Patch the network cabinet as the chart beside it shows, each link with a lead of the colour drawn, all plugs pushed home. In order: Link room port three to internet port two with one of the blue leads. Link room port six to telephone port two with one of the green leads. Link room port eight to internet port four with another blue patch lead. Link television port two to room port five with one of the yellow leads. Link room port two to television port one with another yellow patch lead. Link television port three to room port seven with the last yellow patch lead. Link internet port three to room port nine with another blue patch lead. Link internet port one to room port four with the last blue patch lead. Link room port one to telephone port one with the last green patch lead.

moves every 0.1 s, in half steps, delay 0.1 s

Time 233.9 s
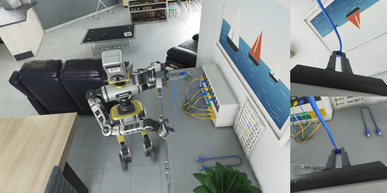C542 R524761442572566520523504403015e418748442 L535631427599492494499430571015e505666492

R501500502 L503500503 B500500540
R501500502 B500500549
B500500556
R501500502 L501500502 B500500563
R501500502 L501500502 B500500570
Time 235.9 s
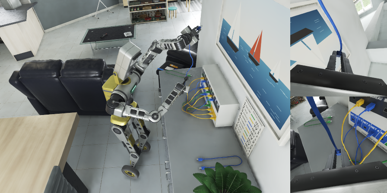C542 R558761551528566569591504459015e494748466 L576631551565492576443430542015e507666566

R500500497 L501500494
hold
hold
L500500500500502500500
R500500500
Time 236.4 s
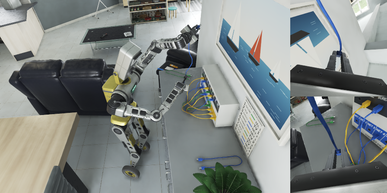C542 R558761553527566570592504460015e494748467 L576631552564492577442430541015e506666566

hold
hold
R500496487492492494500
R501492473481482487500
R504488461471472480500
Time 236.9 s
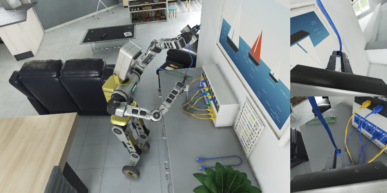C542 R558760551527568568593500464015e495746466 L576631552564492576442430541015e506666566

R503488453465466477500
R503486451464464475500
R505486449464464475500 L500504500
R505486447462464477500 L497530500493504504500
R505486447461464475500 L496560501485508507500
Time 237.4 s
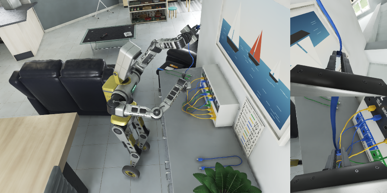C542 R559757538524582552596473499015e497735463 L576632552564492576442430542015e507666568

R506484448463464474500 L494588505476510509500
R508484450464462475500 L491606505472512510500e507502556
R509482448464464475500 L490616503469514513500e495494556
R506482448463464474500 L490616503470514514500e496498555
R506482448463464474500 L488616502470514514500e498502551
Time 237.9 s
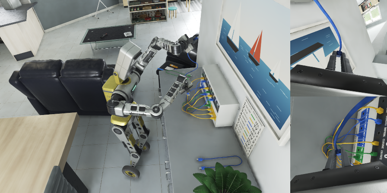C542 R561752524530590531581458542015e497726458 L574658553572515567454437563015e509666583

R509482448462464477500 L490618500469512513500e494502549
R509480448462464477500 L490618500467512514500e494504549
R508480450464464475500 L488616502467514514500e501512551
R509480451464464475500 L488614502469514513500e512524555
R510480450464464475500 L489616499469514513500e520536556
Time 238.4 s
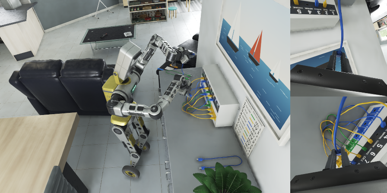C542 R563747510544589513551464578015e494720450 L571689554577540550470453583015e509669597

R510480450464464475500 L489616499470514514500e522542555
R510478450464464475500 L489614499470514514500e522548555
R509476451463464474500 L487612497469514513500
R509478454464466475500 L487612497471514511500
R509482461469470479500 L489612499471514511500
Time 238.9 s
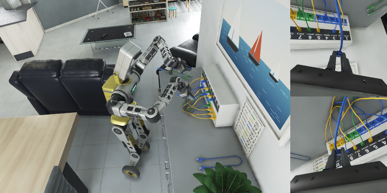C542 R566742497562579502514486598015e489716439 L568720553576560526486476596015e515682611

R507486471477476485500 L492608499473512512500
R502494483488488492500 L500602500476512509500
R501498494495496497500 L510596500481510508500
L521590501487506506500
L531580500491504505500e512534505
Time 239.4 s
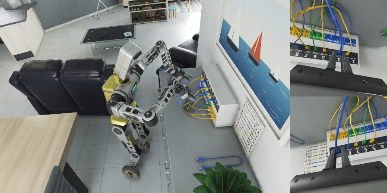C542 R567739492569572500499501600015e487716435 L568747553572570504498497600015e518699621

L538574499e515526496
Re497496497 L541566500
L543564501e521540491
L542560504e517544496
R500500500 L540556511e512536498
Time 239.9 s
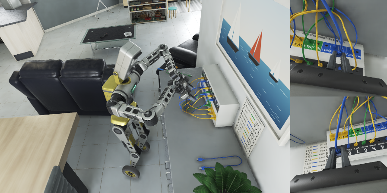C542 R567739492569572500499500600015e487715435 L578766553570571502499499600015e523708619

L537548516e506524501
L533544522
L532540526
L525534524e497528513
L520524517e497530513
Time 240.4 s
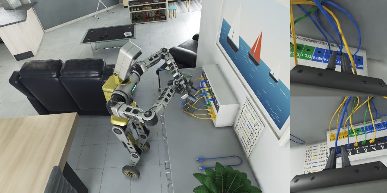C542 R567739492569572500499500600015e487715435 L588779558571571502499499600015e523714620

L510514510e498514507
hold
L500500500
hold
hold
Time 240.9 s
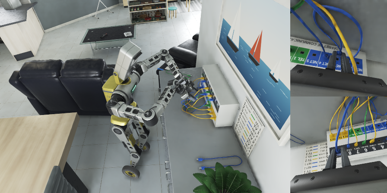C542 R567739492569572500499500600015e487715435 L590781560571571501499499600015e523716620

L517496504499500498500
L532494507
L534496506
L528498503
L521498501
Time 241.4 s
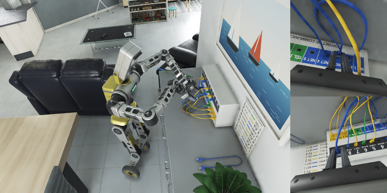C542 R567739492569572500499500600015e487715435 L595780561571570501499500600015e524716619

L516500500
L513502500
L513502500
L513500500
L516500500
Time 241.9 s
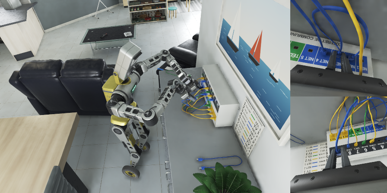C542 R567739492569572500499500600015e487715435 L599780561571570501499500600015e525716618

L521500501
L528500503
L533498502
L535498502500500500500e507492486
L538500502
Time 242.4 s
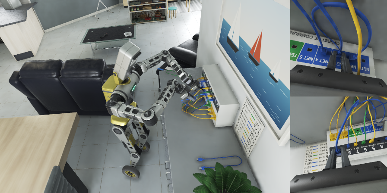C542 R566739492569572500499500600015e487715435 L601780561571570501499500600015e526716616

hold
L533500502
L530500501
L520500502
L510500502
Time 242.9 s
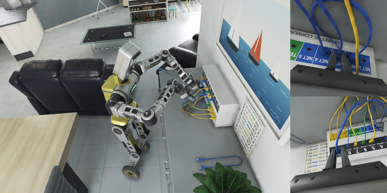C542 R566739492569572500499500600015e487715435 L602780561571571500499500600015e526716616

L504500502
L500500500
hold
L500498500
hold
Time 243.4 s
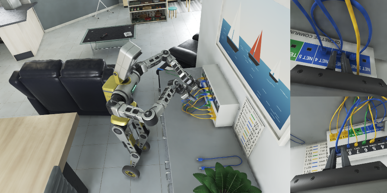C542 R567739492569572500499500600015e487715435 L602780561572570500499500600015e526716617

hold
L506500501
L511500501500500500500
L508500501
L504500502499500498515
L503500500
hold
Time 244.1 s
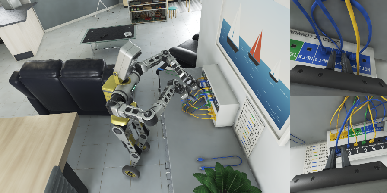C542 R567739492569572500499500600015e487715435 L602780561572569500499501600030e525717617

hold
L500498500
L492488499
R506504501 L479474499
R524526501 L469458500
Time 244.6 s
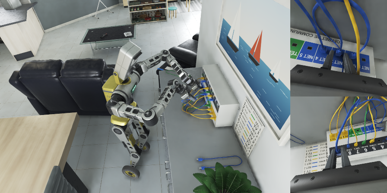C542 R567739492569572500499500600015e487715436 L600778561572569500499501600030e524716619

R545550501502500499500 L462448501e483476520
R557554503 L455436499e478470523
R557540503 L450430500
R552532504 L446426501
R552532504500500500500 L446426501
